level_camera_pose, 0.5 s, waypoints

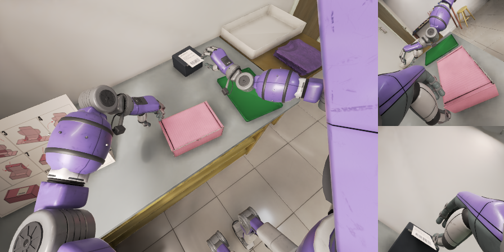R 47 528 638, -52 56 65, -35 -83 43, 21, tips 15 29 124, 21 65 125, 4 65 125, -12 66 122. L -157 521 322, -4 100 5, -82 0 -58, 31, tips 15 -24 125, 21 -70 125, 4 -70 125, -12 -71 122. Base. Camera 1453, -5 87 49, 100 6 0
R512632409448556565465417543021t500500500i500500500m500500500r500500500 L461630331496600505418500442031t500500500i500500500m500500500r500500500 B500500500

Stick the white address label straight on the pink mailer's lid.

R505643417448556565465417543011t500505501i500494500m500495500r500493500
